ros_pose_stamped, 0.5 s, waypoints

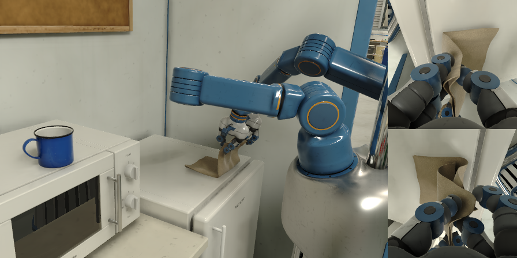R 486 171 981, 15 27 -95, -69 -66 -29, 0, tips 0 1 113, 15 35 117, -22 8 119. L 399 259 980, 26 14 -95, 66 70 29, 0, tips 0 9 116, 18 -6 119, -15 -10 120. Camera -715 722 1426, 91 -27 -31, -27 -96 5
right_pose: {position: {x: 0.4856, y: 0.1709, z: 0.9805}, orientation: {x: -0.910, y: 0.383, z: -0.015, w: 0.155}}
right_gripper: {position: 0.0000}
right_thumb: {thumb_x: 0.0000, thumb_y: 0.0007, thumb_z: 0.1128}
right_index: {index_x: 0.0153, index_y: 0.0350, index_z: 0.1167}
right_middle: {middle_x: -0.0219, middle_y: 0.0076, middle_z: 0.1191}
left_pose: {position: {x: 0.3988, y: 0.2587, z: 0.9796}, orientation: {x: 0.372, y: 0.916, z: 0.117, w: 0.095}}
left_gripper: {position: 0.0000}
left_thumb: {thumb_x: 0.0000, thumb_y: 0.0091, thumb_z: 0.1156}
left_index: {index_x: 0.0179, index_y: -0.0063, index_z: 0.1188}
left_middle: {middle_x: -0.0154, middle_y: -0.0096, middle_z: 0.1201}

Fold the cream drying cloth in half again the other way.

right_pose: {position: {x: 0.5126, y: 0.1977, z: 0.9662}, orientation: {x: -0.910, y: 0.384, z: -0.015, w: 0.154}}
right_gripper: {position: 0.0005}
right_thumb: {thumb_x: 0.0000, thumb_y: 0.0058, thumb_z: 0.1083}
right_index: {index_x: 0.0153, index_y: 0.0348, index_z: 0.1167}
right_middle: {middle_x: -0.0148, middle_y: -0.0044, middle_z: 0.1127}
left_pose: {position: {x: 0.4253, y: 0.2853, z: 0.9650}, orientation: {x: 0.372, y: 0.916, z: 0.116, w: 0.095}}
left_thumb: {thumb_x: 0.0000, thumb_y: -0.0013, thumb_z: 0.1085}
left_index: {index_x: 0.0150, index_y: 0.0007, index_z: 0.1153}
left_middle: {middle_x: -0.0151, middle_y: 0.0000, middle_z: 0.1151}
